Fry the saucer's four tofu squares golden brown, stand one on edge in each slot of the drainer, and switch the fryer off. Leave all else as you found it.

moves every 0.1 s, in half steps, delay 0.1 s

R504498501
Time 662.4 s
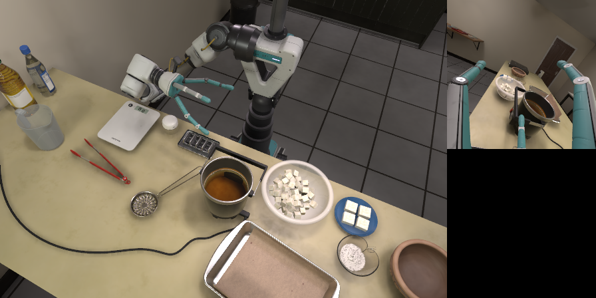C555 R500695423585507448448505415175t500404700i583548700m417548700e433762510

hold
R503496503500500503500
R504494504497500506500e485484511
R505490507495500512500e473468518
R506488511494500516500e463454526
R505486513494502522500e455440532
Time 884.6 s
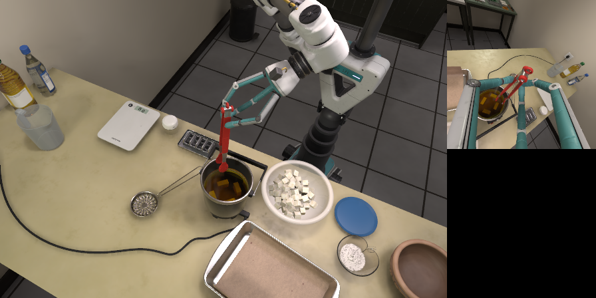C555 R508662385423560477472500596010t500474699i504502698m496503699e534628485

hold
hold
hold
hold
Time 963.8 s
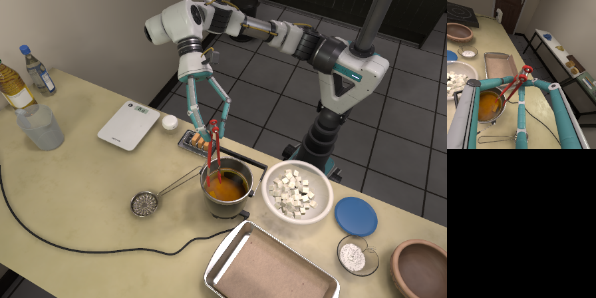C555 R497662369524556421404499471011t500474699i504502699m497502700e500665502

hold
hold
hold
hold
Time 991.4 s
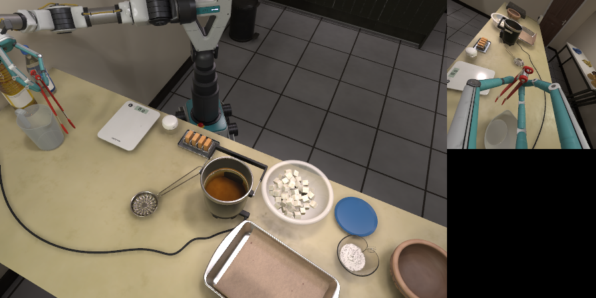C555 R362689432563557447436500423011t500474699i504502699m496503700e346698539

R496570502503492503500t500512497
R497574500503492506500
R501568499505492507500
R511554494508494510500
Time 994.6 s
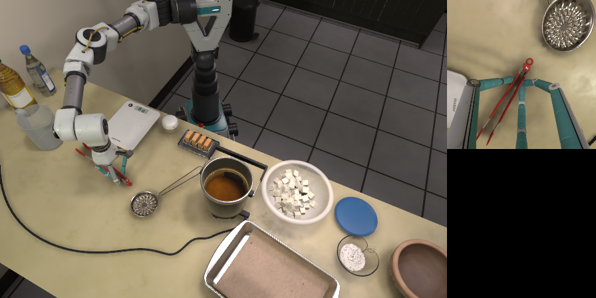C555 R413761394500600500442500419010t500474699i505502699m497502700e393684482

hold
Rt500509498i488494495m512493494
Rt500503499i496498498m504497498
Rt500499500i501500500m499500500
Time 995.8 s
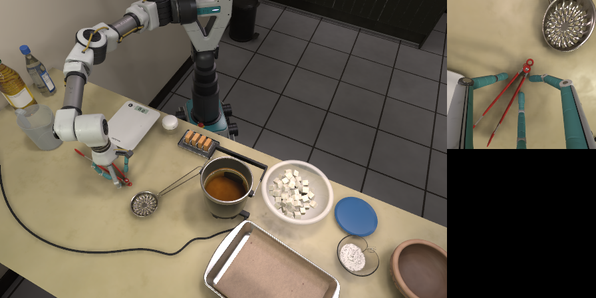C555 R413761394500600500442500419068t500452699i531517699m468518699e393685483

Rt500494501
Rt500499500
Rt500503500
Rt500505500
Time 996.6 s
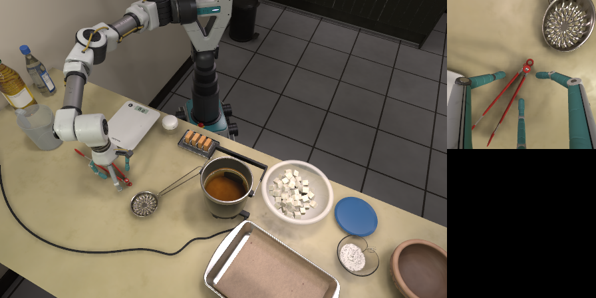C555 R413761394500600500442500419077t500453700i538522699m462522699e393685483

R502472504
R503458503
R509440505497500500500
R515428511496500502500
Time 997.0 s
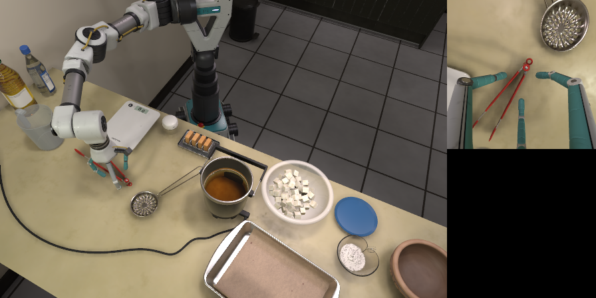C555 R413755394500600500442500419076t500455700i538522699m462522699e394682483

R528422520490498502500
R545424528485498502500
R567436539477496501500
R586448548472496501500
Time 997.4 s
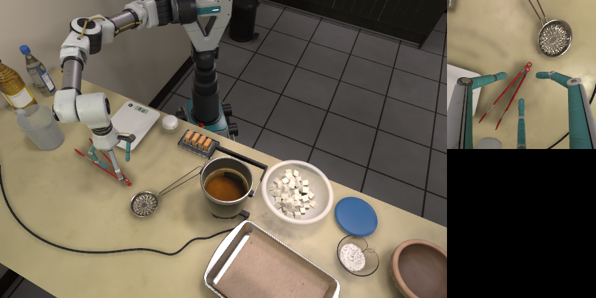C555 R420743397499600491443492418076t500455700i538522699m462522699e389675488

R603464559468494503500
R616474565462494503500e462474539
R622482568459492503500e473472532
R624484569459492503500
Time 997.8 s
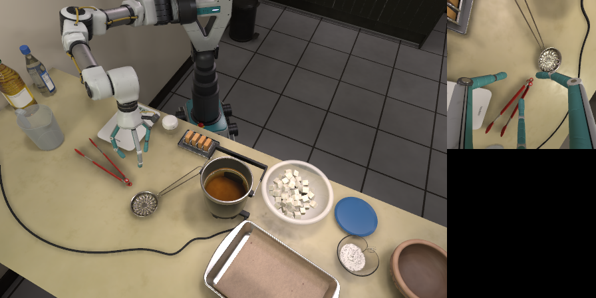C555 R438738406497595470446473420076t500455700i538522699m462522699e382670495

R625484570460492502500
R625486570460494502500
R624486569460494502500
R624486569459492503500e550456486
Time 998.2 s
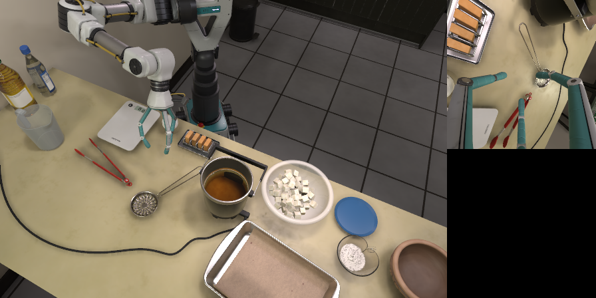C555 R460735416497585447450453427076t500455700i538522699m462522699e384664496

R622488568459492503500e570450480
R624488566459492503500
R622490562460494502500
R622492554462494503500
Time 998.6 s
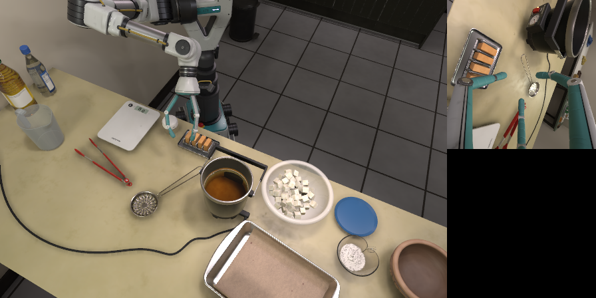C555 R481732426498569428454435439076t500455700i538522699m462522699e399655491

R619498538468496503500
R618504518473496503500e636486464
R614512493480496501500e629500468
R609518472486496501500
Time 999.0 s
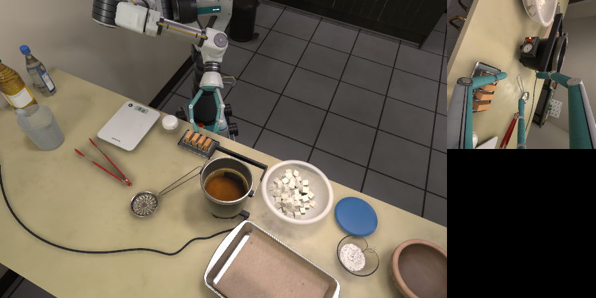C555 R501732429499556417457425450076t500455700i538522699m462522699e423651485

R604522454492498500500
R596524444
R582524445
R569520454
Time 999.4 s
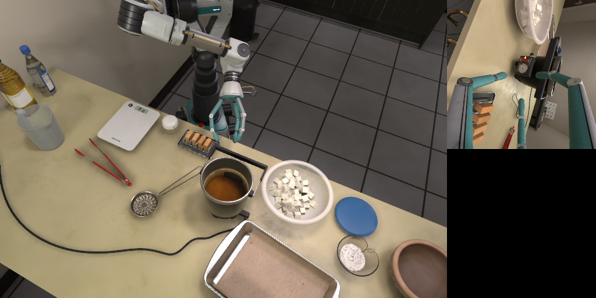C555 R518736419499553415457423452076t500455700i538522699m462522699e440656481

R549514466
R533506479
R518502489
hold
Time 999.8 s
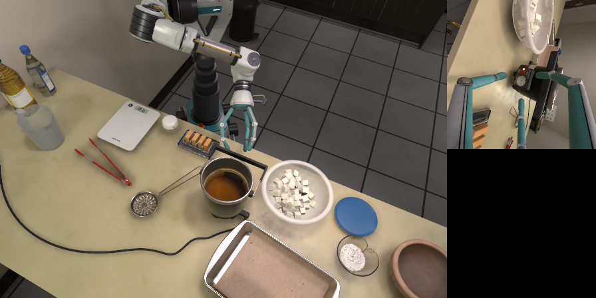C555 R525739414499553415457423452076t500455700i538522699m462522699e446659479

hold
hold
hold
Rt500507502i498500502m502499502
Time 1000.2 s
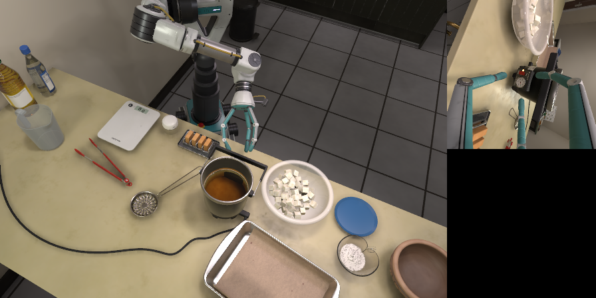C555 R525739414499553415457423452076t500455700i538522699m462522699e446659479

Rt500535506i489496507m510494507
Rt500568501i473490512m524485512
Rt500591484i466486510m531481510
Rt500580471i469487505m529483505
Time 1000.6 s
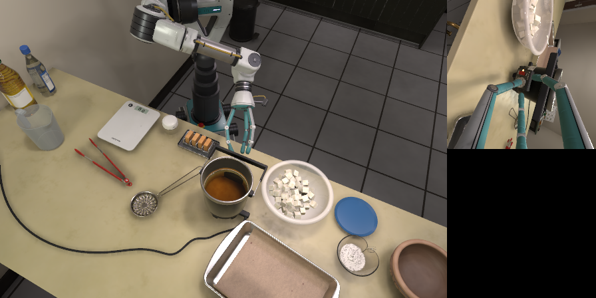C555 R525739414499553415457423452034t500528701i515514712m482509712e446659479

Rt500546476
hold
Rt500499500i501501500m498502500
Rt500486510i495494490m502501490
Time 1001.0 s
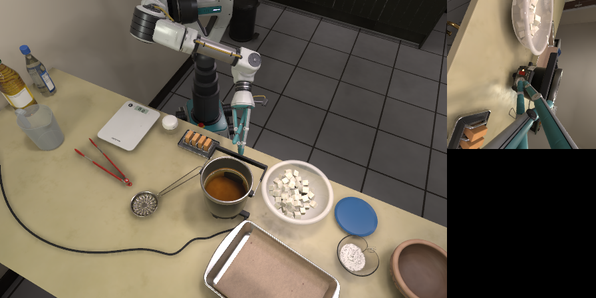C555 R525739414499553415457423452044t500573678i500509714m498498713e446659479

Rt500456520i505496466m497505466
Rt500440519i511499443m490509443
Rt500446512i515502450m489511448
Rt500471504i509502472m489510476
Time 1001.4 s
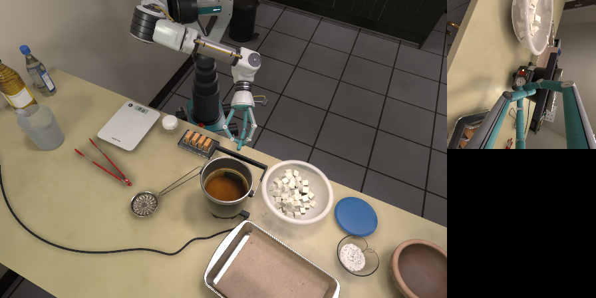C555 R525739414499553415457423452015t500519697i510505661m489501659e446659479

Rt500485502i504503491m497507493
Rt500496499i503501494m496503496
Ri502501494
R501502499
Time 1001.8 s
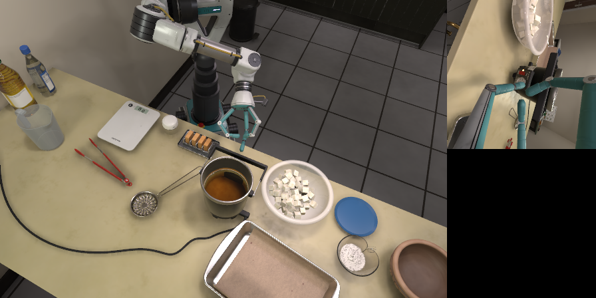C555 R525739414499553415457423452008t500501700i514508647m487508647e446659479

R502508491
R503518479
R507530463500498500500
R508540453
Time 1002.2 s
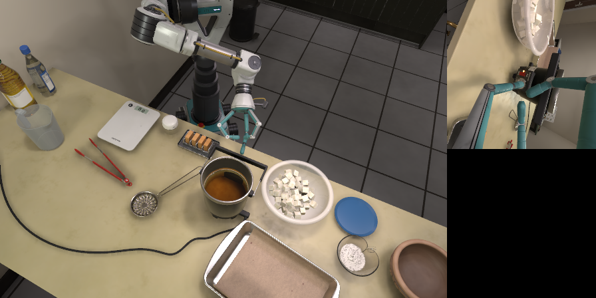C555 R526743410500553415457423452008t500500700i514508646m486508646e447662478

R507544447500496500500
R506542449
R505536450497496500500
R501530457
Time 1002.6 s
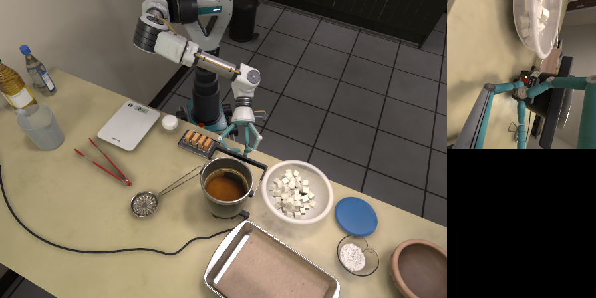C555 R526749401501553415458423451008t500500700i514508646m486508646e448668476

R496520466
R493514475
R491510481
R491510483
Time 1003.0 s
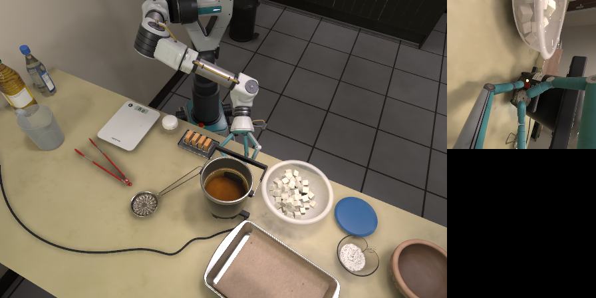C555 R526753396501553415459423452008t500500699i514508646m486508646e448671474

R492510482
R491512481
hold
R494502492
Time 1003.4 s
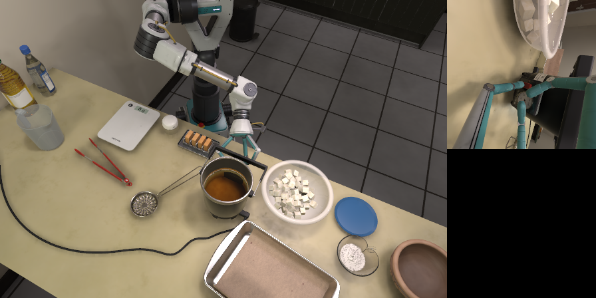C555 R525754395502553415459423451009t500500699i514508646m486508646e447673474

R499498501
R504494514t500499501
R510488528
R512478543t500500501
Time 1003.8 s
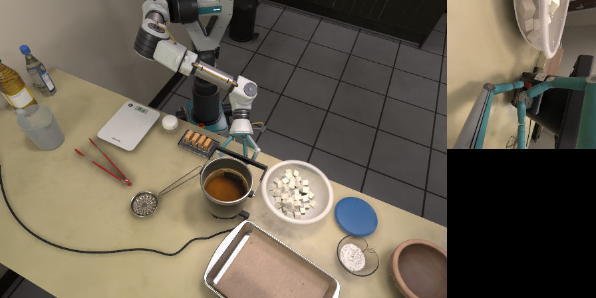C555 R525754396501553415459423452009t500499700i514508646m486508646e447672474

R513466557
R509456565t500501500
R506450570e499458516
R504446573
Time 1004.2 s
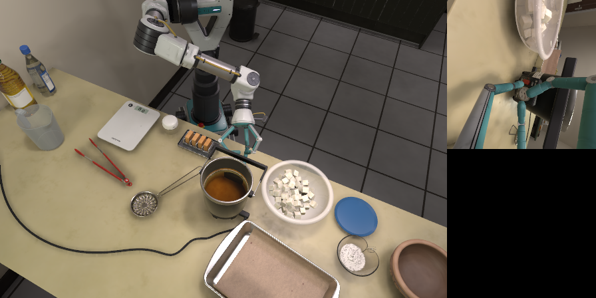C555 R527748406502552415458423452008t500500700i514508646m486508646e447666476

R504438576
R504434579
R503430581
R503428581
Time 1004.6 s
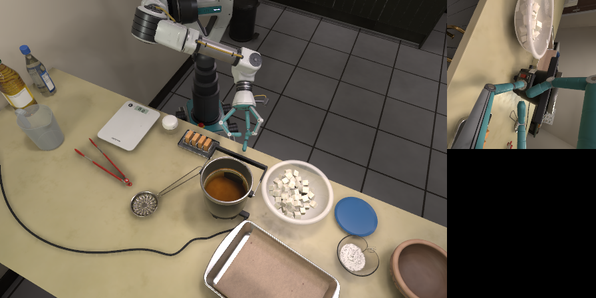C555 R527735421502552415459423452009t500500700i514508646m486508646e447658480

R503426581
R502434572
R501448558
R502466537
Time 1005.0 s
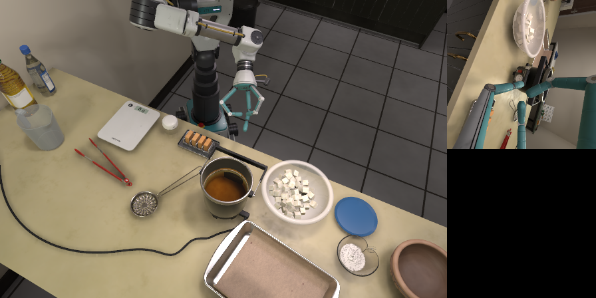C555 R527725432502552415459423452009t500500700i514508646m486508646e446650484

R501482520
hold
hold
hold
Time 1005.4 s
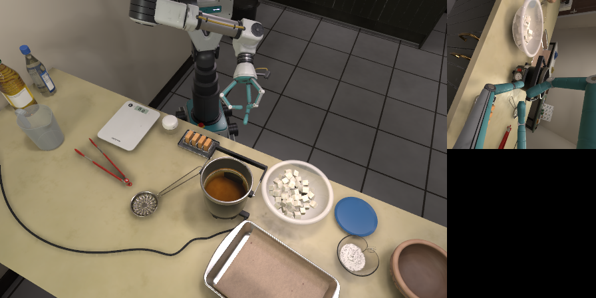C555 R527724434501553415459423452009t500500700i514508646m486508646e446649485

Rt500495501i501501505m498501505
Rt500472507i512507528m487508528
Rt500438507i538522549m461522549
Rt500429501i555531543m445532543
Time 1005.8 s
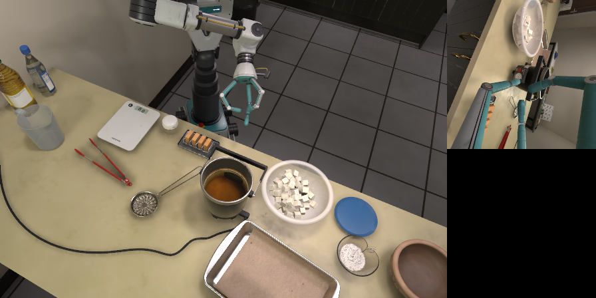C555 R527724434501553415459423452058t500466708i531518680m468518679e446649485

Rt500438491i546526521m455526521
Rt500466492m478513505
Ri512507500m488507500
Ri507504499
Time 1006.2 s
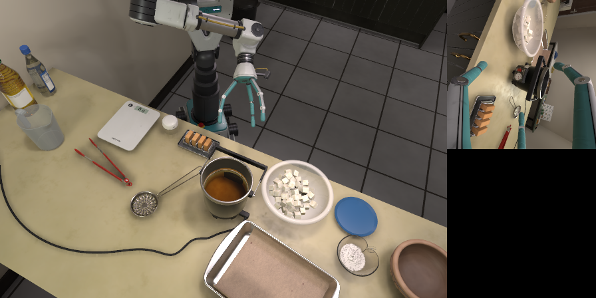C555 R527724434501553415459423452173t500404700i579545700m421546700e446649485

hold
hold
hold
hold
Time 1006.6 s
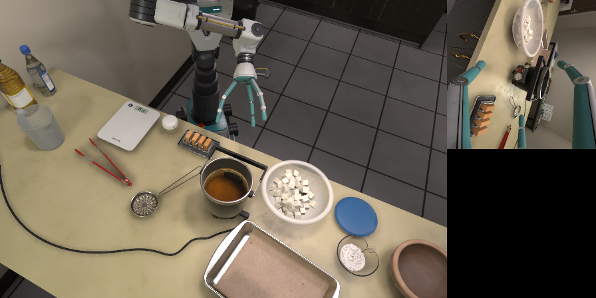C555 R527724434501553415459423452175t500404700i583548699m417548700e446649485

hold
hold
hold
hold
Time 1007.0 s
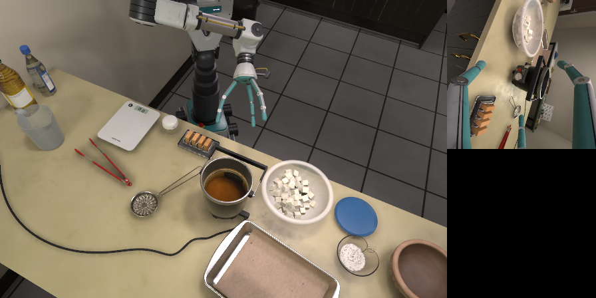C555 R527724434501553415459423452175t500404700i583548699m417548700e446649485

hold
hold
hold
hold
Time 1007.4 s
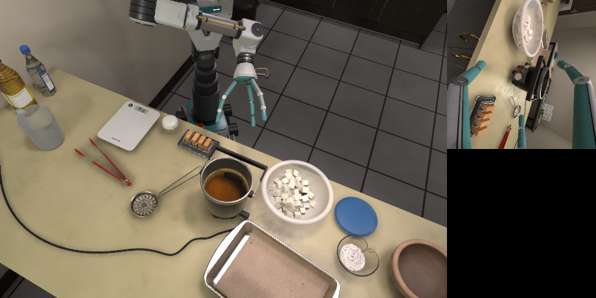C555 R527724434501553415459423452175t500404700i583548699m417548700e446649485

hold
hold
hold
hold
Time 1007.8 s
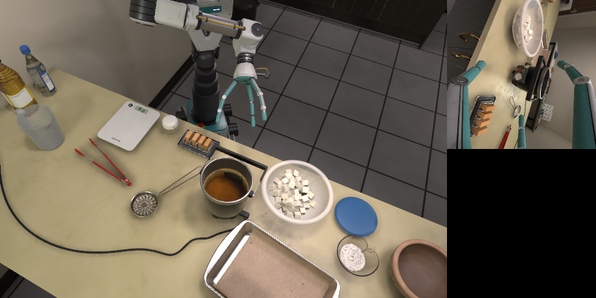C555 R527724434501553415459423452175t500404700i583548699m417548700e446649485

done
